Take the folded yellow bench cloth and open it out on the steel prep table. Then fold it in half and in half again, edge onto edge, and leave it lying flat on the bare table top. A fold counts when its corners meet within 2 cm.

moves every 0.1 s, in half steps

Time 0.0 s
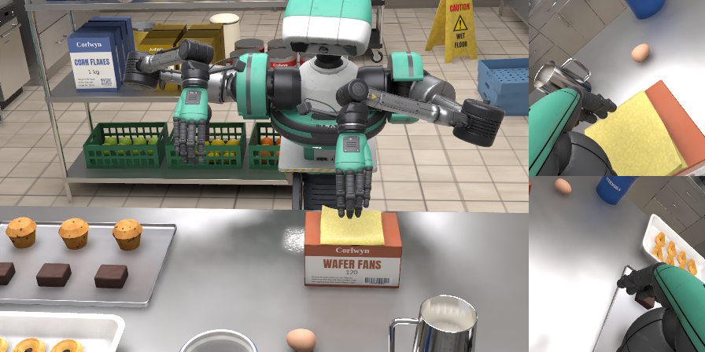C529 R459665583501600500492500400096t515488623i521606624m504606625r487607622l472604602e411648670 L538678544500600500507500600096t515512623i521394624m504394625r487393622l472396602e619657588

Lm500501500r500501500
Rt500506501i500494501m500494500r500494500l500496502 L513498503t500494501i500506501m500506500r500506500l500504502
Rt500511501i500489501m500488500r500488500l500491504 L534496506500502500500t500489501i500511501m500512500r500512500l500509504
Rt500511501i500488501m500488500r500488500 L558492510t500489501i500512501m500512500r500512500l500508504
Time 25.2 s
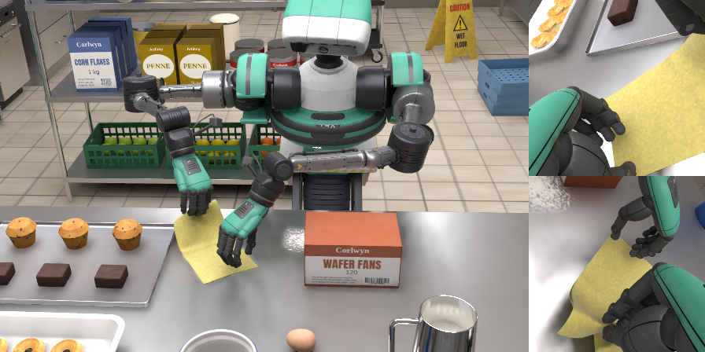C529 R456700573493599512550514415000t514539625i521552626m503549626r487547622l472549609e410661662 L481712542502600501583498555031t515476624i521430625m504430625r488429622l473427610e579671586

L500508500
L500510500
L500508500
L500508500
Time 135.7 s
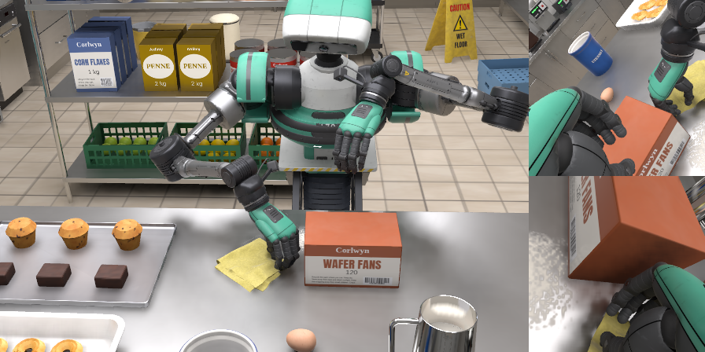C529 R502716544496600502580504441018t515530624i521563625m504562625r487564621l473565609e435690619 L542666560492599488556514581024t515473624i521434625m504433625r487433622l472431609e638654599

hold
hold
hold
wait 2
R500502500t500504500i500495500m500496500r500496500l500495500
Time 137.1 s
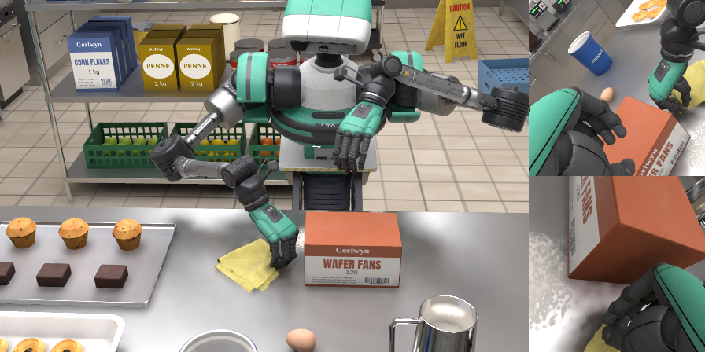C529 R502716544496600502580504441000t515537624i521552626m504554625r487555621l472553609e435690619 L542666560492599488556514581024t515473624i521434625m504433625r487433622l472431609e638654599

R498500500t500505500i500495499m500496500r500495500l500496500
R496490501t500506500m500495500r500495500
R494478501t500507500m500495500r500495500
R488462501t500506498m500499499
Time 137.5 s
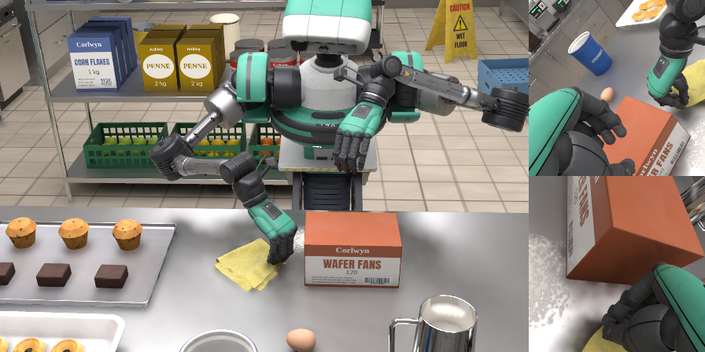C529 R501713544496600502580504441000t515539626i521549625m504550626r487548622l472549609e435690619 L542666560492599489556514581024t515473624i521434625m504433625r487433622l472431609e638654599

R480452501t501510496i499495498m500498498
R474452502t501515495i499492497m501496498
R476458502t502516495i499492497
R484476502
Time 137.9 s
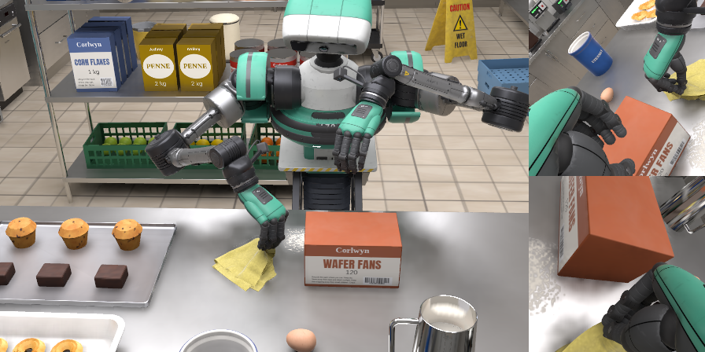C529 R496704544496600502580504441000t515541625i522549625m504551626r487547621l472549609e433686619 L542666560492599488556514581024t515473624i521434625m504433625r487433622l472431609e638654599

R494490499
hold
hold
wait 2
R490482502499498496500
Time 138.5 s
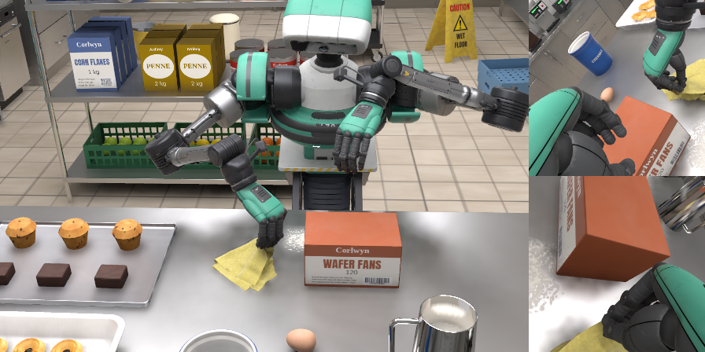C529 R496703544496600502580504441000t515541625i522549625m504551626r487547621l472549609e433685619 L542666560492599488556514581024t515473624i521434625m504433625r487433622l472431609e638654599

R481462505496498493500
R469442510494498491500
R464428511493498489500
R459422510491498488500
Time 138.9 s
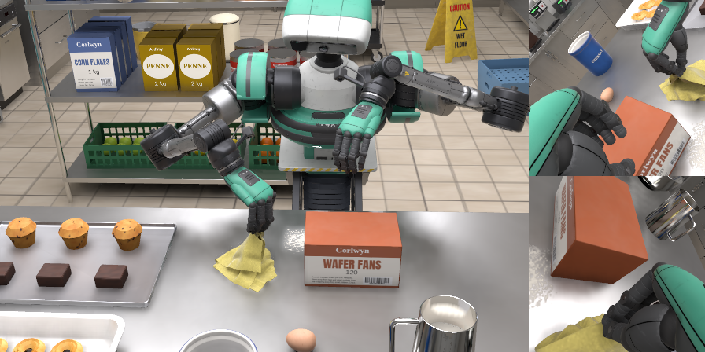C529 R490692546503600498581497442000t515541625i522549625m504551626r487547621l472549609e429682621 L542666560492599488556514581024t515473624i521434625m504433625r487433622l472431609e638654599

R459422510491496488500
R461420510493496487500
R461420508493498487500
R462422505493498487500
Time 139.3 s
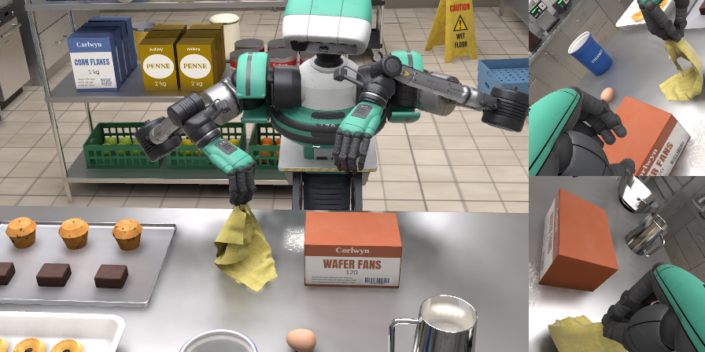C529 R482675548512599492582485445000t515541625i522549625m504551626r487547621l472549609e425678624 L542666560492599488556514581024t515473624i521434625m504433625r487433622l472431609e638654599

R462420503493498487500
R464420503493498487500m500495497
R464420503493498487500
R464420505493498489500
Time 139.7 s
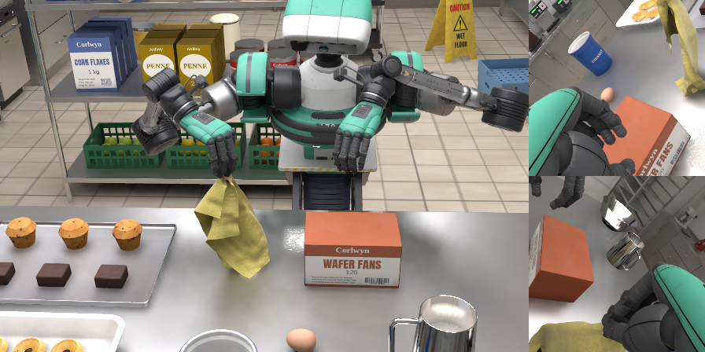C529 R474658548522597486581474447000t515541625i522549625m504551626r487547621l472549609e424673624 L542666560492599488556514581024t515473624i521434625m504433625r487433622l472431609e638654599

R466422504493498489500
R472438503494498491500
R480456501497498495500
R490476500497500497500
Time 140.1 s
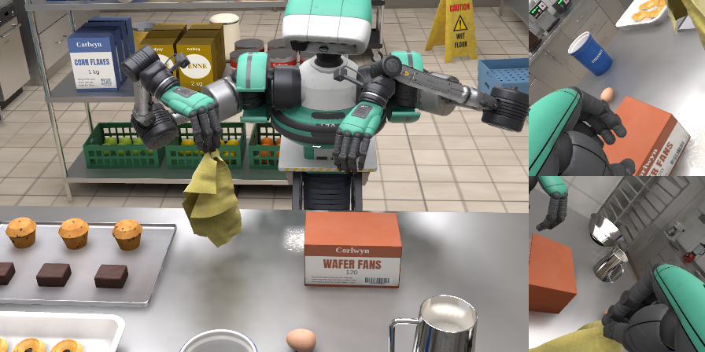C529 R469644549528594482580467450000t515541625i522549625m504551626r487547621l472549609e425668622 L542666560492599488556514581024t515473624i521434625m504433625r487433622l472431609e638654599

hold
R500500500500500500500
hold
hold
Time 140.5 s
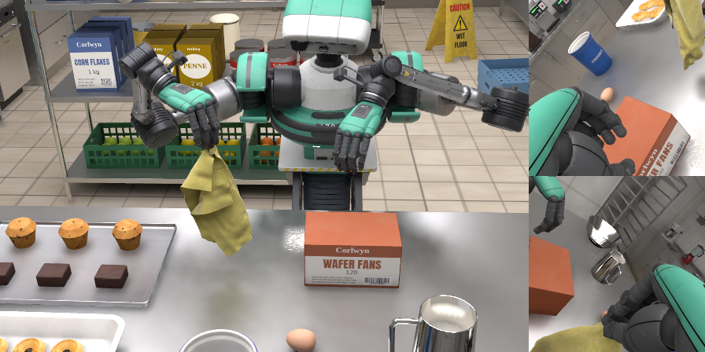C529 R468643549529594482579466450000t515541625i522549625m504551626r487547621l472549609e425668622 L542666560492599488556514581024t515473624i521434625m504433625r487433622l472431609e638654599

hold
hold
hold
hold
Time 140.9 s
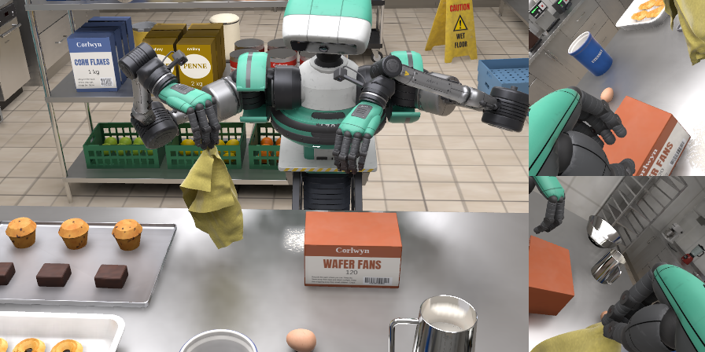C529 R468643549529594482579466450000t515541625i522549625m504551626r487547621l472549609e425668622 L542666560492599488556514581024t515473624i521434625m504433625r487433622l472431609e638654599

hold
hold
hold
hold
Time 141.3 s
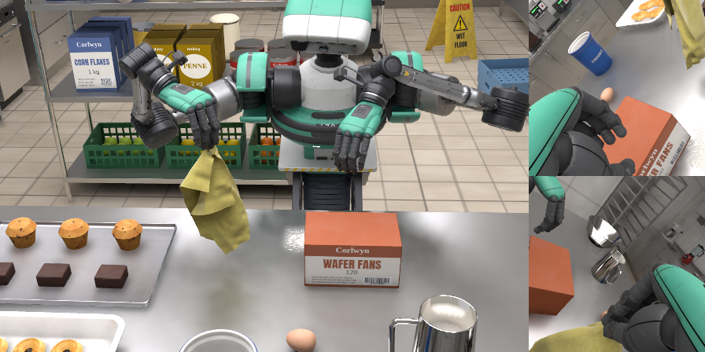C529 R468643549529594482579466450000t515541625i522549625m504551626r487547621l472549609e425668622 L542666560492599488556514581024t515473624i521434625m504433625r487433622l472431609e638654599

hold
hold
hold
hold
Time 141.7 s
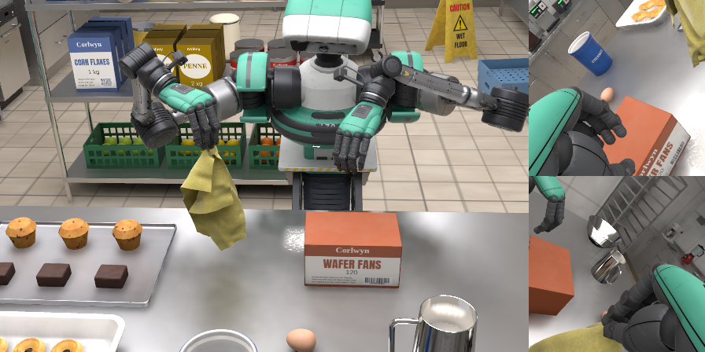C529 R468643549529594482579466450000t515541625i522549625m504551626r487547621l472549609e425668622 L542666560492599488556514581024t515473624i521434625m504433625r487433622l472431609e638654599

hold
hold
hold
hold
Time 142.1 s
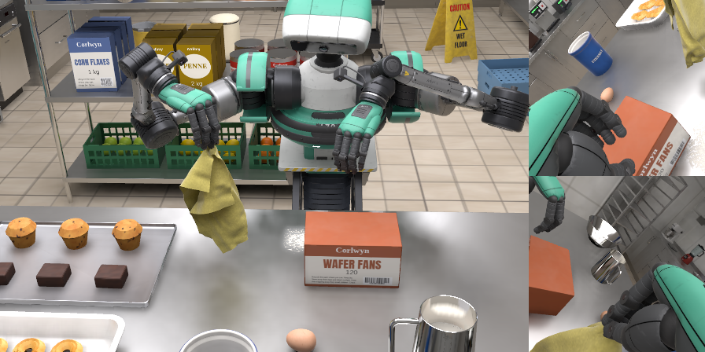C529 R468643549529594482579466450000t515541625i522549625m504551626r487547621l472549609e425668622 L542666560492599488556514581024t515473624i521434625m504433625r487433622l472431609e638654599

hold
hold
hold
hold
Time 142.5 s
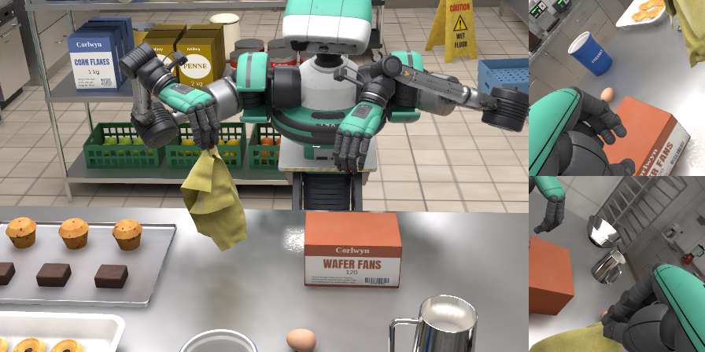C529 R468643549529594482579466450000t515541625i522549625m504551626r487547621l472549609e425668622 L542666560492599488556514581024t515473624i521434625m504433625r487433622l472431609e638654599

hold
hold
hold
hold
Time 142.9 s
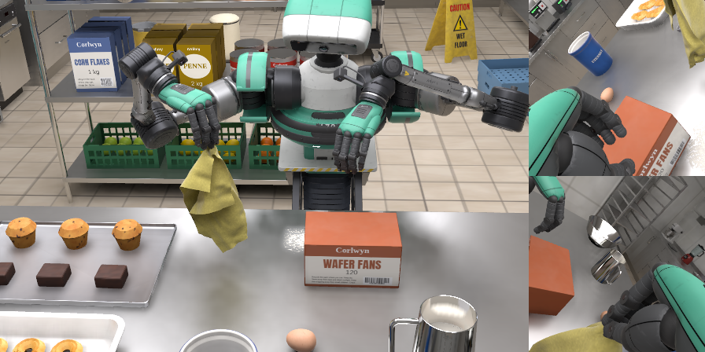C529 R468643549529594482579466450000t515541625i522549625m504551626r487547621l472549609e425668622 L542666560492599488556514581024t515473624i521434625m504433625r487433622l472431609e638654599

hold
hold
hold
hold
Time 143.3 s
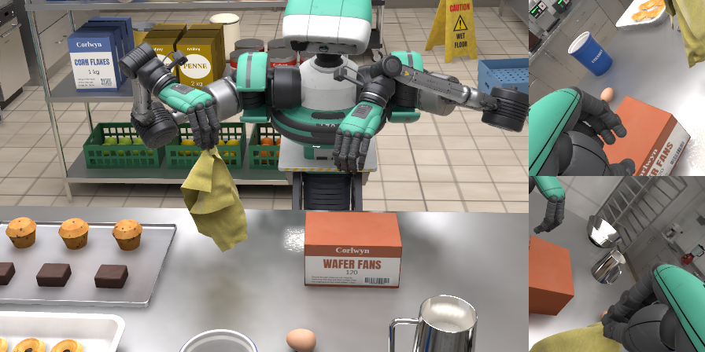C529 R468643549529594482579466450000t515541625i522549625m504551626r487547621l472549609e425668622 L542666560492599488556514581024t515473624i521434625m504433625r487433622l472431609e638654599

hold
hold
R512502516
R525506533500500502500
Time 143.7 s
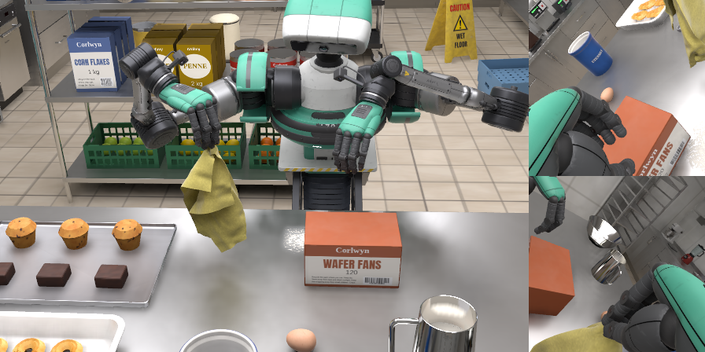C529 R469644550529594482580466450000t515541625i522549625m504551626r487547621l472549609e424668622 L542666560492599488556514581024t515473624i521434625m504433625r487433622l472431609e638654599

R537510551
R546512563502500501500
R551518564503500503500
R546528553503500503500
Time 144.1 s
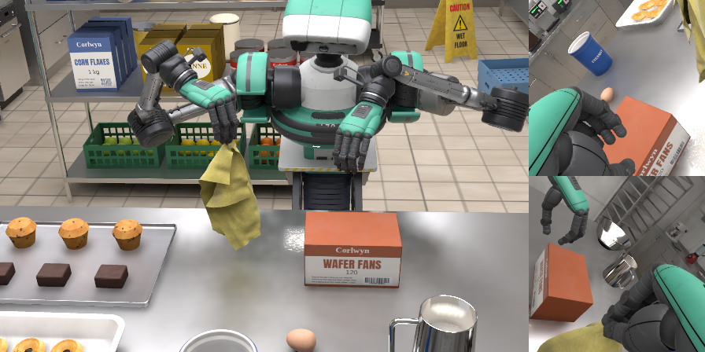C529 R478647562526595483580469449000t515541625i522549625m504551626r487547621l472549609e420671629 L542666560492599488556514581024t515473624i521434625m504433625r487433622l472431609e638654599

R524544515503500503500
R502558475503500505500
R488562450505502505500
R482562443505502505500
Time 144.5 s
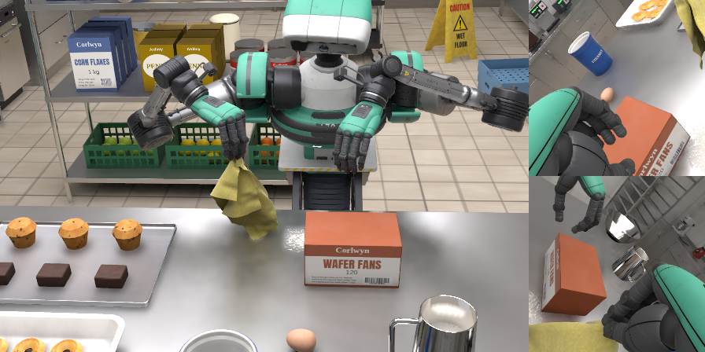C529 R480658559523596485581473448000t515541625i522549625m504551626r487547621l472549609e420674631 L542666560492599488556514581024t515473624i521434625m504433625r487433622l472431609e638654599

R480560443503502505500
R482560445501502506500
R480558445501502506500
R480558445503502505500
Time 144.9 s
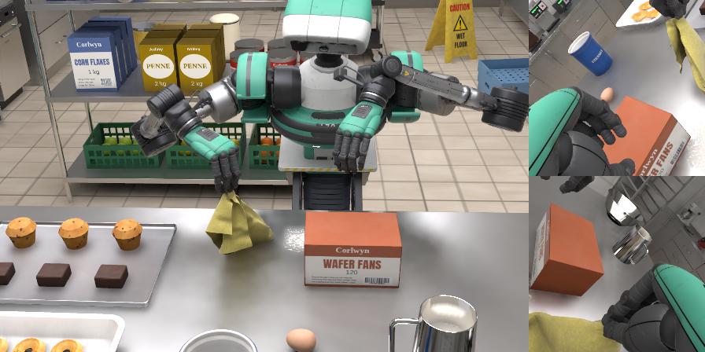C529 R476671547519597487581477446000t515541625i522549625m504551626r487547621l472549609e423677628 L542666560492599488556514581024t515473624i521434625m504433625r487433622l472431609e638654599

R480558443503502505500
R482560445501502506500
R482558445501504506500
R482558445501504506500
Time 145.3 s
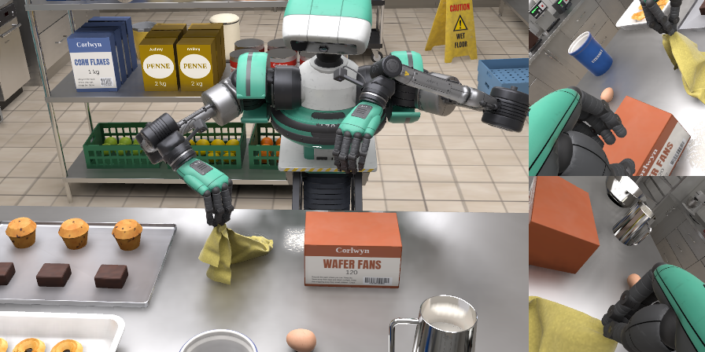C529 R472683536516598490581481444000t515541625i522549625m504551626r487547621l472549609e427680622 L542666560492599488556514581024t515473624i521434625m504433625r487433622l472431609e638654599

R482558445501504506500
R480558445501504506500
R480558443501502506500
R482558443501502506500
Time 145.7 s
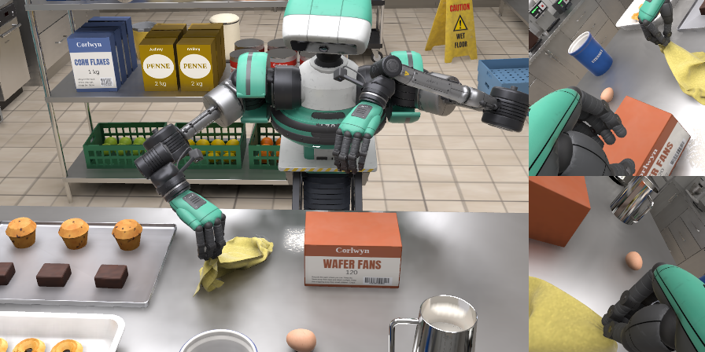C529 R467697523512599491580485442000t515541625i522549625m504551626r487547621l472549609e433681616 L542666560492599488556514581024t515473624i521434625m504433625r487433622l472431609e638654599

R483560447503504505500
R483558449
R485546456501502504500
R488532470501502504500
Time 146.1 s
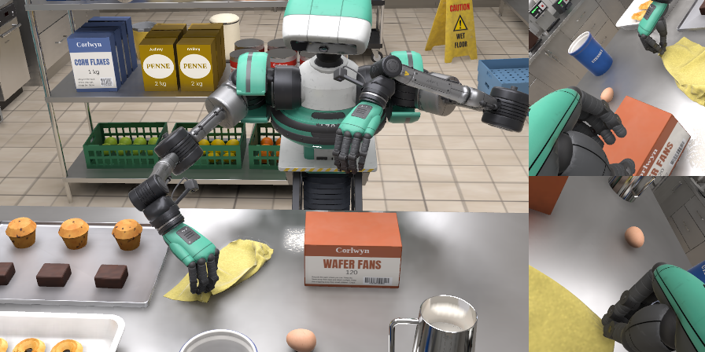C529 R463709512509599494579489440000t515541625i522549625m504551626r487547621l472549609e442680608 L542666560492599488556514581024t515473624i521434625m504433625r487433622l472431609e638654599

R494516485
hold
hold
hold
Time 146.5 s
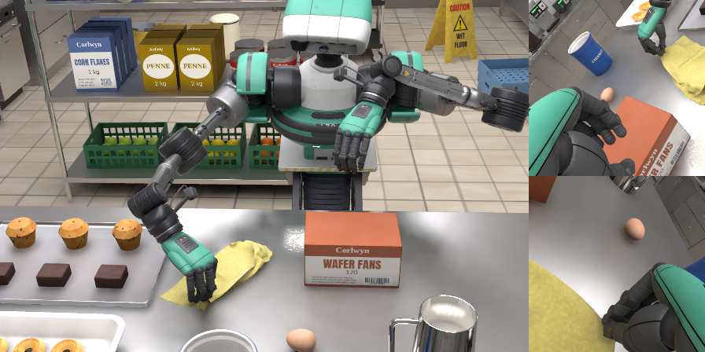C529 R463711510508599494579490440000t515541625i522549625m504551626r487547621l472549609e444679606 L542666560492599488556514581024t515473624i521434625m504433625r487433622l472431609e638654599

R500504500t501514495
R500508500t501507497i499498499m500500499r500505501l499505501
R500508500t501494499i500510501m500510499r500511500l499511501
Rt500485499i501518500m500515499r499519500l499517500
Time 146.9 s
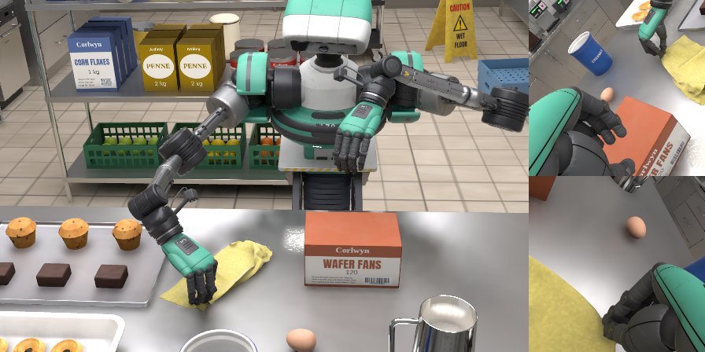C529 R463713510508599494579490440000t514541625i521551626m504553625r487551622l472554610e444679607 L542666560492599488556514581024t515473624i521434625m504433625r487433622l472431609e638654599

R500494500t501484500i501517500m500516500r500514500l500519500
R500486502t500488500i500513499r501509500l501511499
R497470505497504497500i499505500r501506500l501506499
R492456510492510492500l501501499
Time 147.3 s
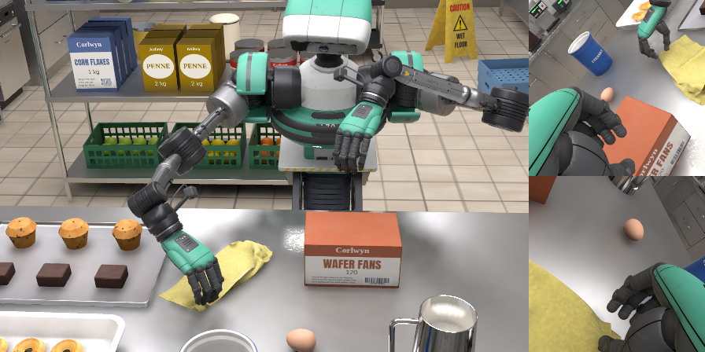C529 R463710510509599493578489439028t515526624i522568625m504568625r488566622l472570609e443679607 L542666560492599489556514581024t515473624i521434625m504433625r487433622l472431609e638654599

R481442517489514488500
R473438525486516487500
R465450527484520485500e453524553
R464468529484522483500
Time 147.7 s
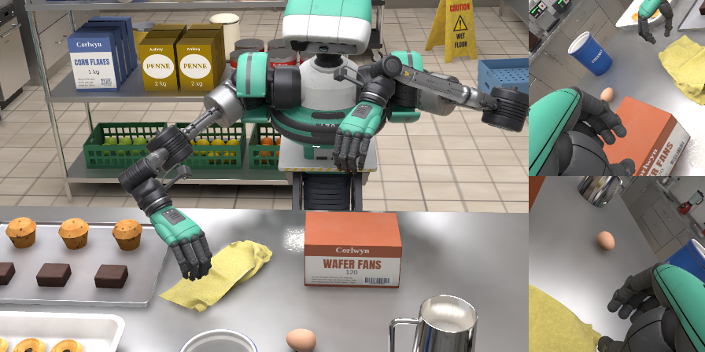C529 R457698514516597481569475432028t515525624i521568626m504569625r488569622l472571609e433682617 L542666560492599488556514581024t515473624i521434625m504433625r487433622l472431609e638654599

R458478531484522483500
R455480534482522484500
R453480534482522484500
R455480534484520485500
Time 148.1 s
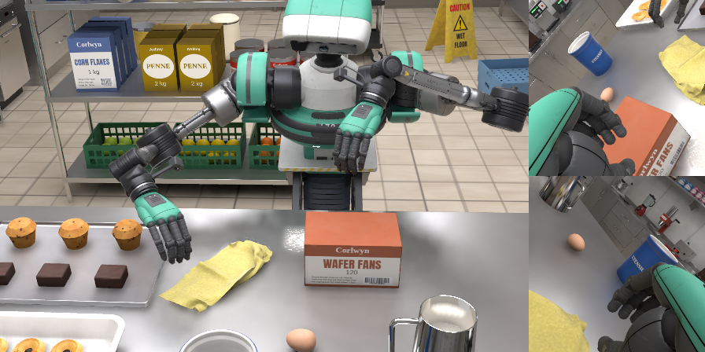C529 R448693521522591465553459426028t515525624i521568626m504569625r488569622l472571609e423687632 L542666560492599489556514581024t515473624i521434625m504433625r487433622l472431609e638654599

R464484528487516489500
R476488520490512492500
R488494509495506495500
R497498503
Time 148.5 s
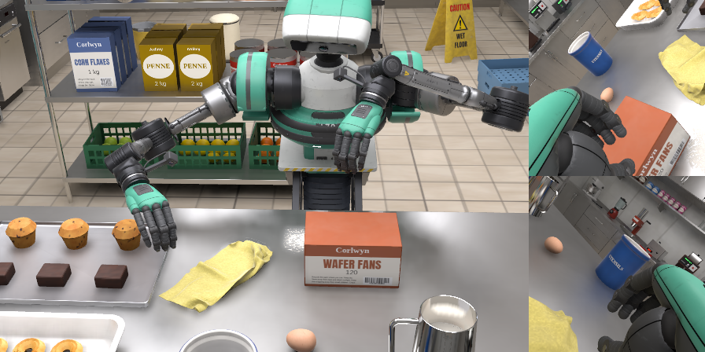C529 R443690525524587456543450425028t515525624i521568626m504569625r488569622l472571609e419687642 L542666560492599488556514581024t515473624i521434625m504433625r487433622l472431609e638654599

hold
hold
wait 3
R502498500498500500500
R505492497495498503500
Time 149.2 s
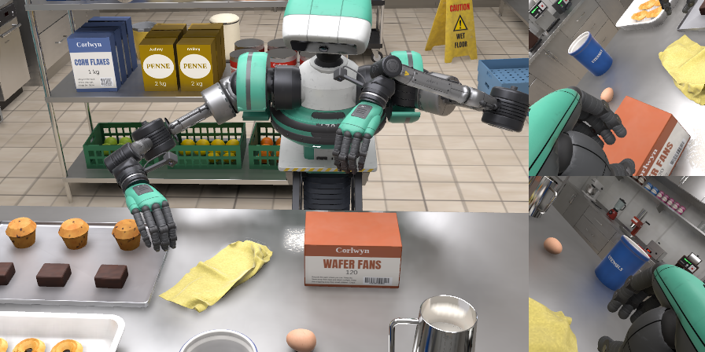C529 R443690524524586456543449425028t515525624i521568626m504569625r488569622l472571609e419687642 L542666560492599488556514581024t515473624i521434625m504433625r487433622l472431609e638654599

R509488496491494504500e498494499
R515482494487490505500e498492499
R519478493483490506500e498494499
R523472492477488508500e498494499
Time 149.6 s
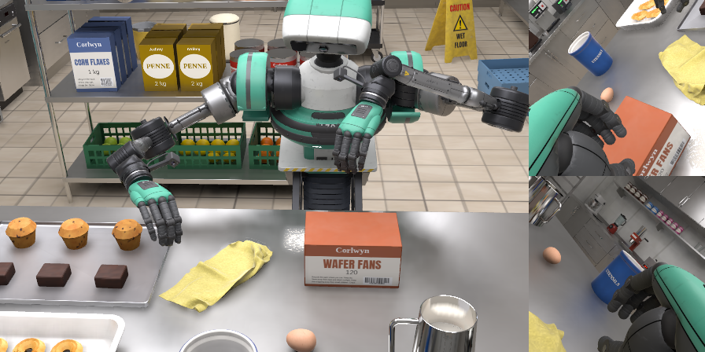C529 R446686523524582448550444434028t515525624i521568626m504569625r488569622l472571609e419686641 L542666560492599488556514581024t515473624i521434625m504433625r487433622l472431609e638654599

R525470492473488509500e498492500
R526466489472488511500e498490499
R526460489468488512500e497490497
R526458487464490513500e497490497
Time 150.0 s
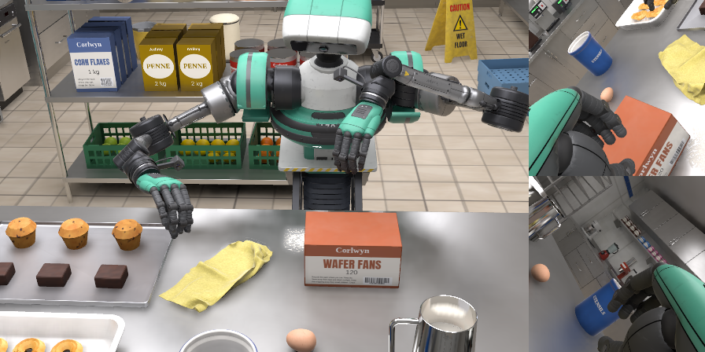C529 R452678520522571433561436453028t515525624i521568626m504569625r488569622l472571609e418684641 L542666560492599488556514581024t515473624i521434625m504433625r487433622l472431609e638654599

R526454487462492513500e498488499
R524454488460494514500e496486499
R521452487461498516500e496486499
R516452488461502516500e496486499
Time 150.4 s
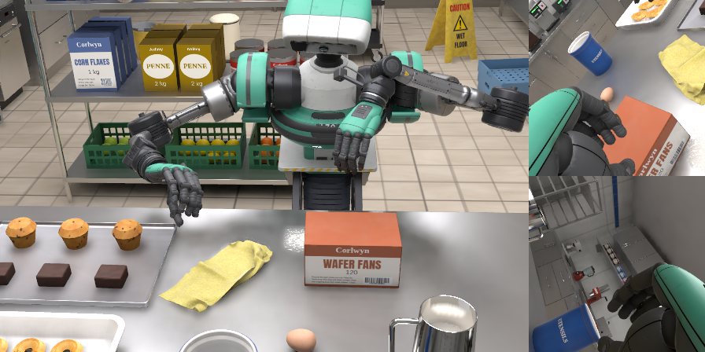C529 R456667516517551416569433474028t515525624i521568626m504569625r488569622l472571609e417681640 L542666560492599488556514581024t515473624i521434625m504433625r487433622l472431609e638654599

R511452487459506518500e496484501
R505458486460512520500e496486501
R497460486464516519500e496484501
R488468486468520522500e495484503
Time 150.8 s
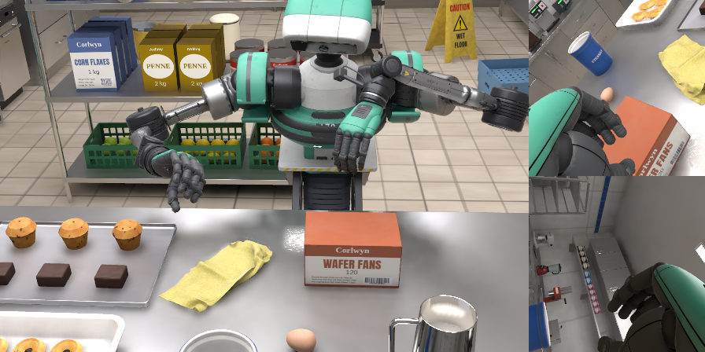C529 R456657513503528404577438484028t515525624i521568626m504569625r488569622l472571609e416677641 L542666560492599488556514581024t515473624i521434625m504433625r487433622l472431609e638654599

R482474486471526526500e495484503
R474484488476530527500e495484503
R467492490482534529500
R461506493492536533500
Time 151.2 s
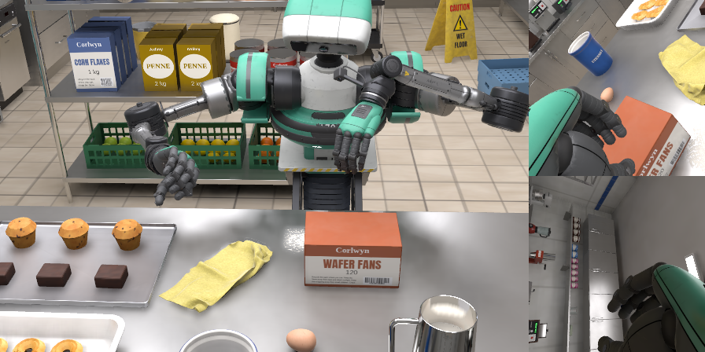C529 R449654510476511403584452474028t515525624i521568626m504569625r488569622l472571609e415674641 L542666560492599488556514581024t515473624i521434625m504433625r487433622l472431609e638654599

R458518496499536537500e495480505
R455526501506536540500e496482507
R454540505514536542500e496484507
R453550511521534544500e494484510
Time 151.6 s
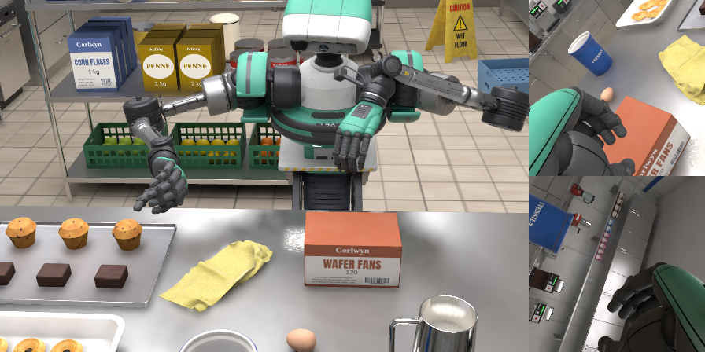C529 R438661511449506414584479449028t515525624i521568626m504569625r488569622l472571609e414670643 L542666560492599488556514581024t515473624i521434625m504433625r487433622l472431609e638654599

R455560517528530547500e496486507
R459566525534524547500e496486509
R460570530542520547500e496486509
R459576535549516541500
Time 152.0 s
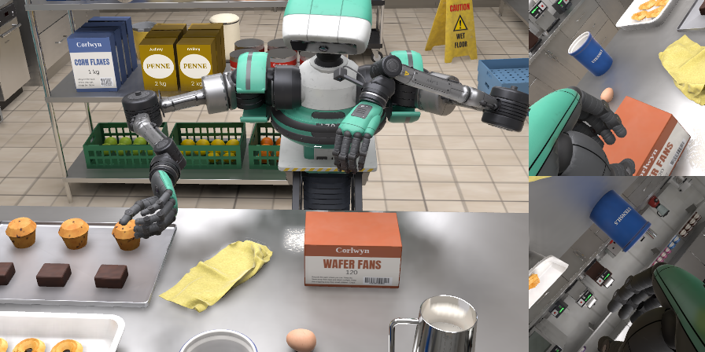C529 R429674516434507425575517436028t515525624i521568626m504569625r488569622l472571609e413667645 L542666560492599488556514581024t515473624i521434625m504433625r487433622l472431609e638654599

R459576533554514528500
R460566522555516505500
R471548507549520480500
R486534495539524457500e519508450
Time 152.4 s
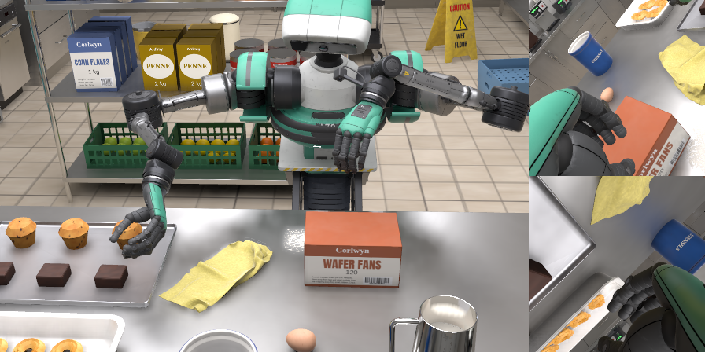C529 R421690521426535442567544441028t515525624i521568626m504569625r488569622l473571609e414666642 L542666560492599488556514581024t515473624i521434625m504433625r487433622l472431609e638654599

R503524489533524442500e522512447
R520518491530522437500e523510451
R535510491528520438500e525508453
R546508495525516436500e526510455
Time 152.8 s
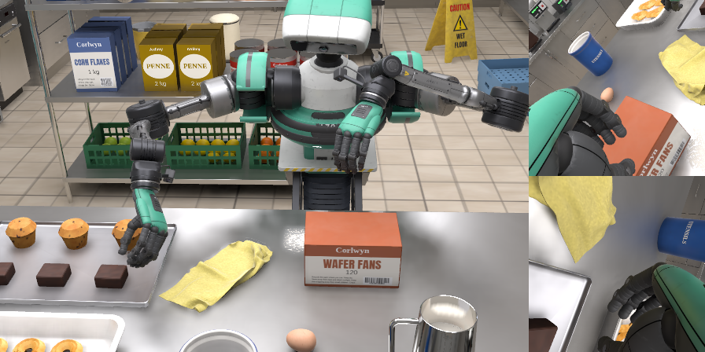C529 R426695520445576464574525438028t515525624i521568626m504569625r488569622l472571609e419668631 L542666560492599488556514581024t515473624i521434625m504433625r487433622l472431609e638654599

R552502495524514437500e525510461
R552496495521510441500e524510465
R551494498518508446500e523510468
R547492499517506453500
